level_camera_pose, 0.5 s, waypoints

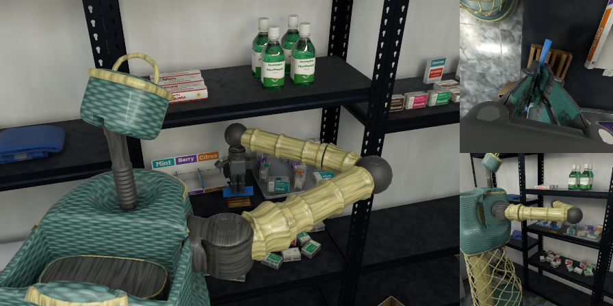R 3 970 1334, 0 100 0, -6 0 100, 3. Base. Camera 1046, -1 52 85, 100 3 0
R501743583500600500494500600003 B500500500

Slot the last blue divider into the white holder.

R493741604501600501563499577000
